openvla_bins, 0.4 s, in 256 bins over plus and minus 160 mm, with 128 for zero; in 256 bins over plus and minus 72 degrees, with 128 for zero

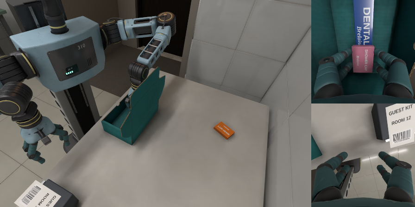R -351 151 590, 4 74 67, -67 52 -53, 69, tips 18 -43 131, 19 43 131, -19 43 131, -19 -42 131. L -89 30 863, -8 75 65, -88 -37 31, 45, tips 19 30 131, 19 -31 131, -19 -31 131, -19 30 131. Base. Camera 684, 4 -69 -72

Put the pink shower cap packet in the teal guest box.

128 128 128 128 128 128 158 128 128 128 128 128 128 128 128 128 128 128 128 128 128 128 128 128 128 133 128 134 128 128 123 128 128 123 128 128 134 128 128 128 128
